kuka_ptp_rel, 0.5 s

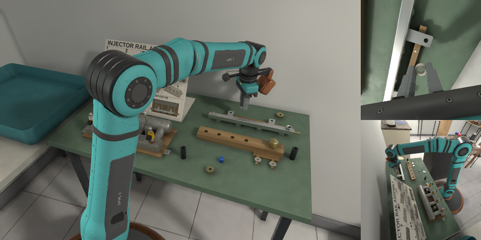R joints -6 13 94 0 73 36, 774 78 69, 0 -1 -100, 49 87 0, 20. Camera 50 -420 671, 48 62 -62, 78 -63 -3

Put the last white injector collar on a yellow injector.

PTP_REL {A1 -3.83, A2 -10.35, A3 10.20, A4 0.00, A5 0.27, A6 -4.87}
GRIP(0.4)
